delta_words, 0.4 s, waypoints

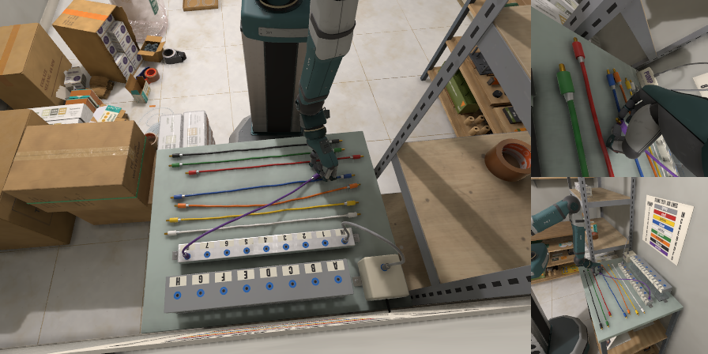R 145 828 408, -18 95 -25, 57 -10 -81, 8, tips 18 30 106, 18 63 108, 6 43 75. Base. Camera 827, -3 90 44, 100 3 0

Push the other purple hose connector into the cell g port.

R down 2 tipaway 0 close 7t500505500i501494500m500501499
